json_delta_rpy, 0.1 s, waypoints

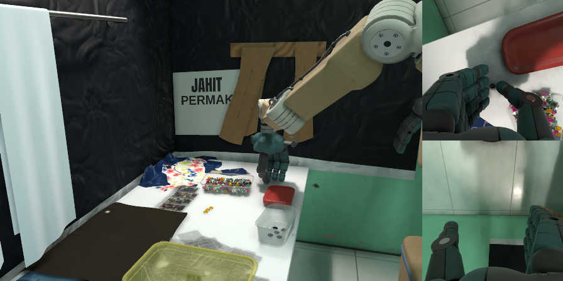R 669 15 180, 0 0 -100, 0 100 0, 156, tips 0 -96 181, 43 93 184, 14 93 184, -14 93 184, -43 93 184. L 608 558 36, 4 -2 -100, -96 28 -4, 15, tips 0 22 180, 43 -19 184, 14 -19 184, -14 -19 184, -43 -19 184. Camera -734 352 542, 92 30 -26, 31 -95 -2

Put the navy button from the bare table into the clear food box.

{"right": {"position": {"x": -0.4, "y": -0.1, "z": 0.3}, "rotation": {"roll": 0.1, "pitch": -0.1, "yaw": 0.0}}, "left": {"position": {"x": -0.1, "y": -0.1, "z": -8.9}, "thumb": {"thumb_x": 0.0, "thumb_y": 0.2, "thumb_z": -0.1}, "index": {"index_x": 0.0, "index_y": 0.6, "index_z": 0.0}, "middle": {"middle_x": 0.0, "middle_y": -0.3, "middle_z": 0.0}, "ring": {"ring_x": 0.0, "ring_y": -0.3, "ring_z": 0.0}, "little": {"little_x": 0.0, "little_y": 0.6, "little_z": 0.0}}}
